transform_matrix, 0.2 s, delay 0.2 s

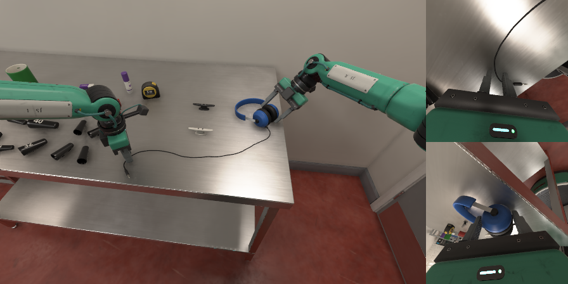R 748 -208 889, -7 58 -81, -75 -57 -34, 69. L 552 283 867, -1 -1 -100, -90 -44 1, 24. Camera 135 2 1400, 67 1 -74, 1 -100 0
right matrix: 0.662 -0.746 -0.071 0.748 -0.583 -0.572 0.576 -0.208 -0.471 -0.340 -0.814 0.889; gripper: 0.069
left matrix: 0.445 -0.896 -0.007 0.552 -0.896 -0.445 -0.007 0.283 0.003 0.009 -1.000 0.867; gripper: 0.024

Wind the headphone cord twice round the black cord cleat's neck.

right matrix: 0.663 -0.745 -0.073 0.747 -0.582 -0.574 0.576 -0.208 -0.471 -0.339 -0.814 0.889; gripper: 0.060
left matrix: 0.445 -0.896 -0.007 0.552 -0.896 -0.445 -0.007 0.283 0.003 0.009 -1.000 0.865
